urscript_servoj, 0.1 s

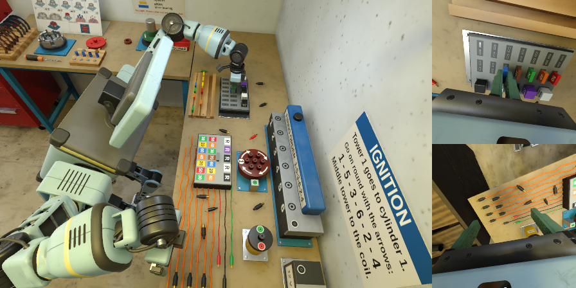R joints 21 132 40 91 132 -104 27, 441 -373 268, 0 0 -100, 0 100 0, 110. L joints 8 133 18 89 128 -77 15, 521 453 91, 0 0 -100, -7 100 0, 8. Torso joints 270. Base. Camera 543 -495 912, -5 58 -81, 98 17 6
servoj([0.3597, 2.3085, 0.6907, 1.5854, 2.3119, -1.8227, 0.4708]) # right
rq_move(0) # right
servoj([0.1428, 2.3166, 0.3092, 1.5517, 2.2427, -1.3419, 0.2668]) # left
rq_move(237) # left
set_torso([0.270])
set_base([0.000, 0.000, 0.0000])

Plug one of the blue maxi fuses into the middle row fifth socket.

servoj([0.3596, 2.3068, 0.6900, 1.5865, 2.3115, -1.8224, 0.4706]) # right
servoj([0.0958, 2.3109, 0.3117, 1.5379, 2.2291, -1.3074, 0.3277]) # left
rq_move(255) # left
set_base([0.000, 0.000, 0.0001])
